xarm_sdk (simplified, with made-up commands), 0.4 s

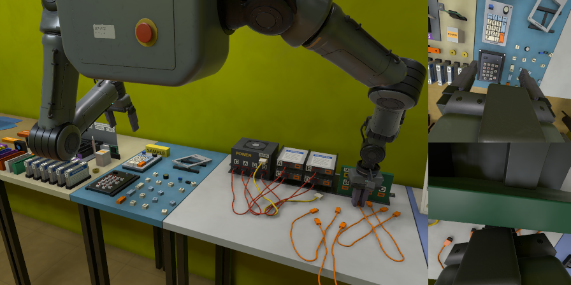R 473 -488 14, 13 4 -99, 30 -95 0, 13. L 305 350 223, 26 0 -97, 0 -100 0, 94. Base. Camera -579 -399 593, 85 37 -36, 40 -92 1
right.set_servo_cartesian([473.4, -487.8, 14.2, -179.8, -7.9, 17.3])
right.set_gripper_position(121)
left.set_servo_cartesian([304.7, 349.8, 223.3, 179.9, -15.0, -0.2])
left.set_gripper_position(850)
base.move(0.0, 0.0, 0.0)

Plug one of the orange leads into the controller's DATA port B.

right.set_servo_cartesian([474.2, -483.8, 32.1, -179.8, -8.0, 15.8])
right.set_gripper_position(0)
base.move(0.0, 0.1, 0.0)
